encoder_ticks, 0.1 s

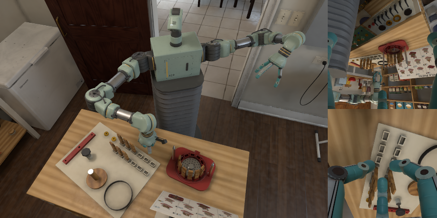R joints 101 46 -100 105 -119 107 -94, 489 -248 223, 2 -5 -100, 49 -87 5, 27, tips 0 -22 147, 19 11 147, -19 11 146. L joints 111 107 -78 109 -99 129 22, 257 467 363, 22 -54 -82, 65 71 -29, 142, tips 0 82 147, 71 -41 147, -71 -41 147. Torso joints 493. Base. Camera 1009 -220 1279, -58 7 -81, 18 98 -4
3196,2573,915,3247,690,3262,973,27,0,-22,147,19,11,147,-19,11,146,3308,3261,1162,3287,923,3517,2296,142,0,82,147,71,-41,147,-71,-41,147,493,0,0,2048

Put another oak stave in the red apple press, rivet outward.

3174,2726,884,3353,681,3206,858,27,0,-22,147,19,11,147,-19,11,147,3307,3261,1163,3287,923,3517,2297,142,0,82,147,71,-41,147,-71,-41,147,493,0,0,2048
